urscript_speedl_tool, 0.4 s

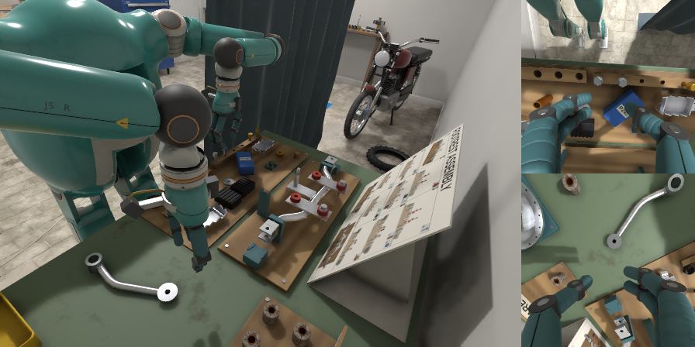R -80 377 308, 0 100 1, -51 -1 86, 43, tips 0 -31 146, 12 29 146, -12 29 147. L -63 400 733, 0 100 0, 54 0 84, 46, tips 0 32 146, 12 -31 146, -12 -31 146. Base. Camera 1346, 5 57 82, 100 -9 0

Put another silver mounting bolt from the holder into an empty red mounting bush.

speedl(in_tool([0.000, 0.000, 0.000, 0.00, 0.00, 0.00]), a=5) # right
rq_move(168) # right
set_thumb([0.000, 0.000, 0.000]) # right
set_index([0.000, 0.000, 0.000]) # right
set_middle([0.000, 0.000, 0.000]) # right
speedl(in_tool([0.000, 0.000, 0.000, 0.00, 0.00, 0.00]), a=5) # left
rq_move(163) # left
set_thumb([0.000, 0.000, 0.000]) # left
set_index([0.000, 0.000, 0.000]) # left
set_middle([0.000, 0.000, 0.000]) # left
set_base([-0.011, 0.064, -0.011])
